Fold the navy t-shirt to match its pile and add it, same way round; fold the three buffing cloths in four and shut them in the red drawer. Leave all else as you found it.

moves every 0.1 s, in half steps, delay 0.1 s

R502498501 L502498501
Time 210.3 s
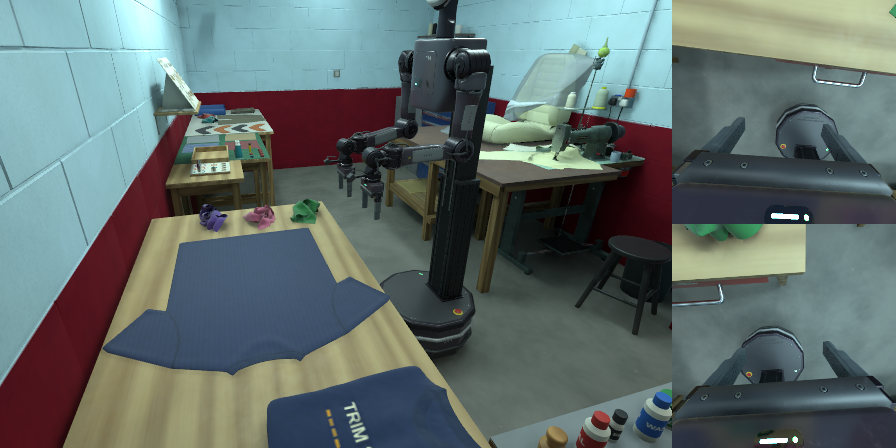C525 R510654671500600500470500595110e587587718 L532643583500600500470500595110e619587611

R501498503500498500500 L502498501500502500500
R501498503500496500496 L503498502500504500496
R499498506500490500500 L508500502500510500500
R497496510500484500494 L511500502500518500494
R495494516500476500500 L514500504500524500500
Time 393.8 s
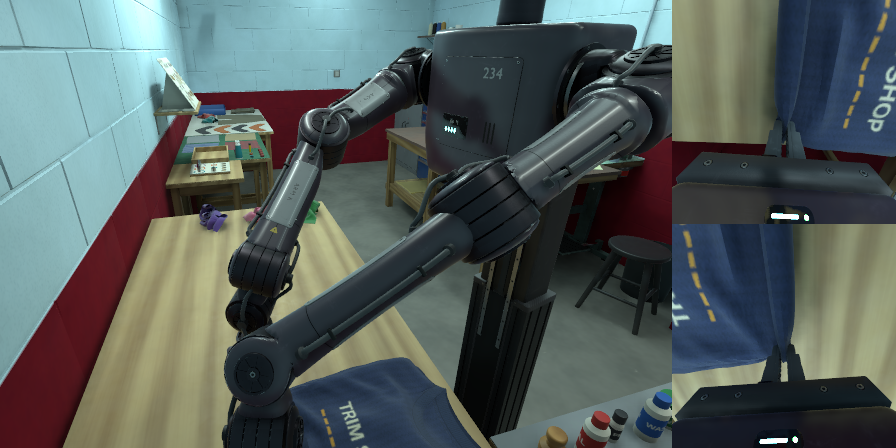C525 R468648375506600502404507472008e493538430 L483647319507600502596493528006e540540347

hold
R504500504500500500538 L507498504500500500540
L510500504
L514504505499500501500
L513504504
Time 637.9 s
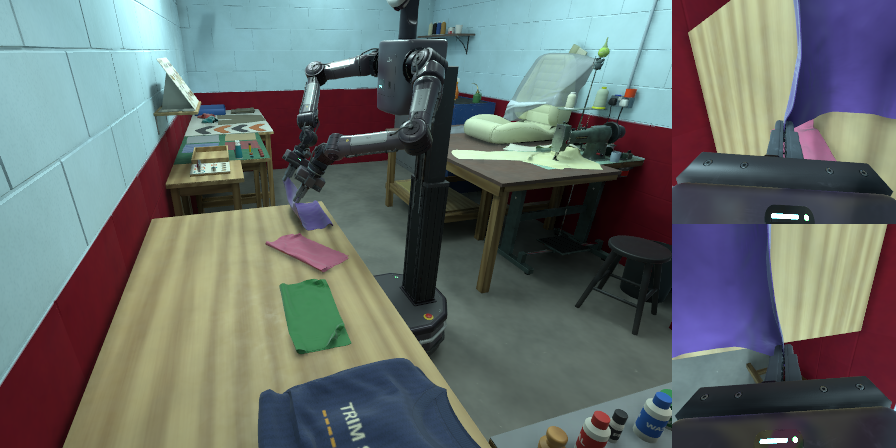C525 R441634651451584476425445463002e478525728 L459634589446584494583555509002e563562549

R481522496503500495500 L482524495499500493500
R488518498503500495500 L488518498501500494500
R494512499 L494512499
R498506499501500498500 L497506498
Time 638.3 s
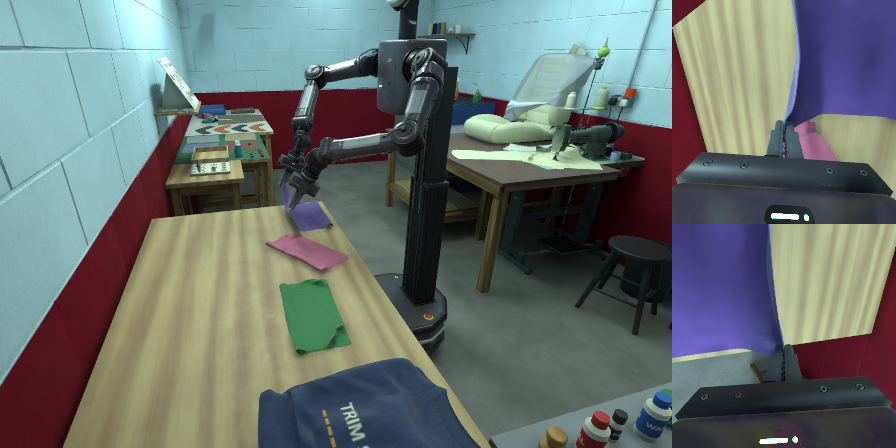C525 R437639650455586478422450462002e477528724 L455639588450586495586550509002e558564553

R500502500
hold
hold
hold
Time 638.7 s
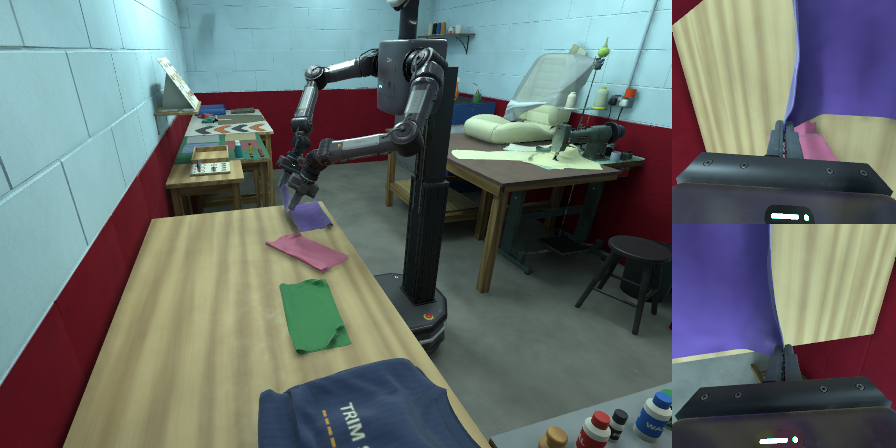C525 R436640650455587478422450462002e477529723 L454640588450586495586550509002e557564554

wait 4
R499494502 L500496500
R497492501499500502500e498494492 L498492499
R495488502498500503500 L494486499499500502500
R492484502498500503500 L490482497500500504500
R487480502497500505500 L489480496499500506500
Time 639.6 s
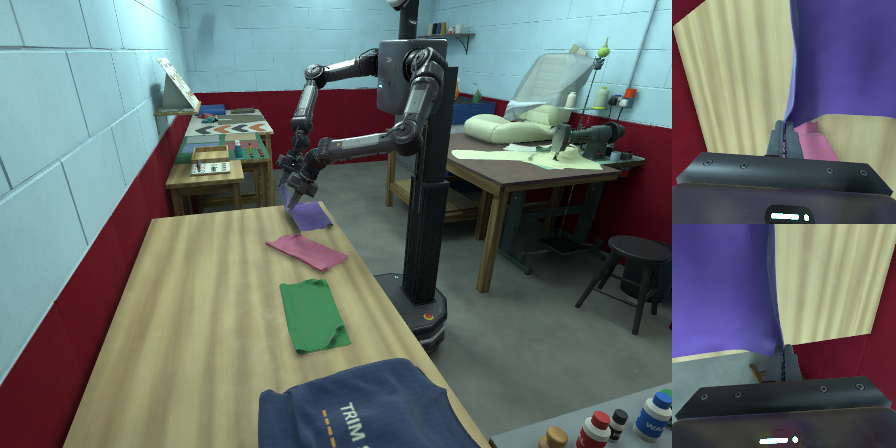C525 R435638649454586477423449462002e477528723 L453638587449586495586551509002e557564554

R484480500497500505500 L486480497499500506500
R483484497497500505500 L484484496499500506500
R483486497499500506500 L482486495
R481486496500500504500 L482488495500498504500
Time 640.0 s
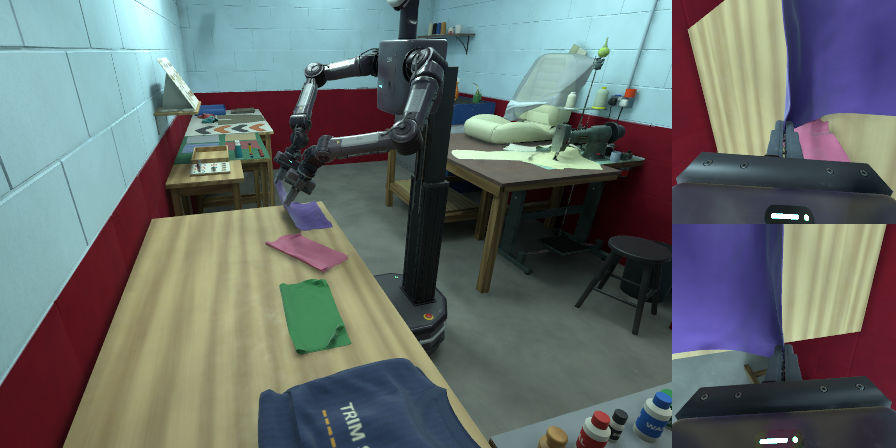C525 R432635649451583476425445464002e477526724 L450635586445583494583555509002e557563553

R482488495498500503500 L482488495
R482490495 L482490495498500503500
R484492496498500503500 L484490496
R488494498 L490494497499500502500
